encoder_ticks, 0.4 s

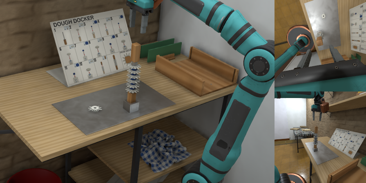R joints -18 -18 91 0 106 109, 419 116 1194, 1 0 -100, 100 -2 1, 60. Camera -871 1191 1820, 67 -57 -48, -61 -79 8
1843,1844,3088,2048,3254,3291,60

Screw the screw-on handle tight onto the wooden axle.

1843,1851,3066,2048,3272,3291,60
